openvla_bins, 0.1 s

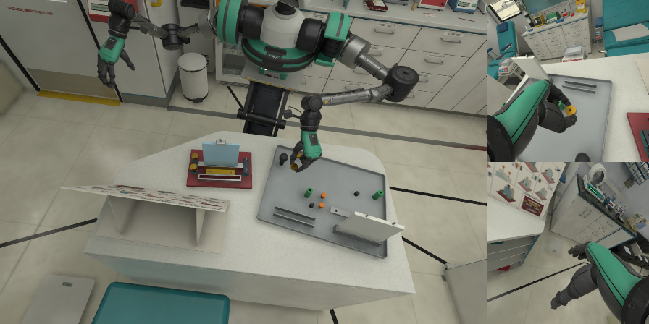R -455 -323 950, -8 54 84, -45 73 -51, 96, tips 15 -12 123, 21 106 124, 4 106 125, -13 107 122, -28 104 102. L 185 14 901, -35 63 69, -41 -76 49, 9, tips 15 -29 124, 15 -62 125, 6 -45 63, -10 -43 56, -22 -41 51. Base. Camera 868, 8 -55 -83

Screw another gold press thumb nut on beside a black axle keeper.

128 128 128 128 128 128 255 128 128 128 128 128 128 128 128 128 128 128 128 128 128 128 110 121 133 128 124 122 0 128 128 128 128 128 128 128 128 128 128 128 128 128 128 128 128 128 128
